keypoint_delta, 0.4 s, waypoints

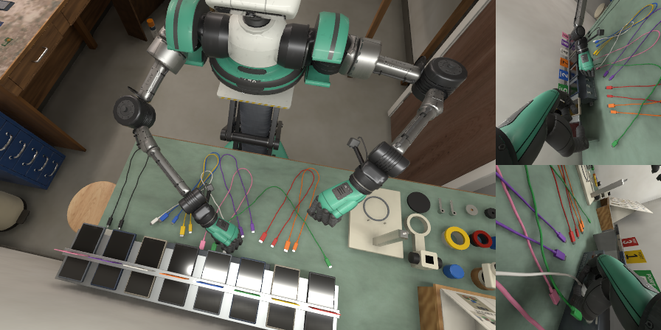R -74 877 103, -8 86 -51, 98 -3 -20, 0, tips 18 37 107, 19 57 107, 6 44 75, -10 40 66, -21 39 60. L 211 675 156, 8 93 -37, 97 1 23, 14, tips 17 -26 106, 17 -67 108, 7 -44 74, -10 -40 66, -22 -39 60. Base. Camera 909, 0 91 42, 100 0 0

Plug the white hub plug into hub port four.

R494500496483501503518500496t493487500i496517503m500500499r500500500l500500500 L499501496500501501500501501t500501500i500500500m499501499r500500500l500500499 B500500500
